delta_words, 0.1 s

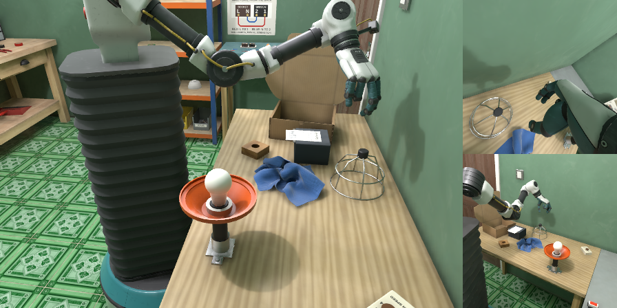R 312 310 782, -1 100 0, 39 1 -92, 47, tips 15 16 125, 24 77 126, 6 78 126, -10 40 66, -21 39 60. Base. Camera 574, -1 49 87, 100 1 0

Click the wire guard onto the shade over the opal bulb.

R right 19 down 39 away 11 ccw 8 open 1t500500500m500500500r500500500l500500500 B500500500
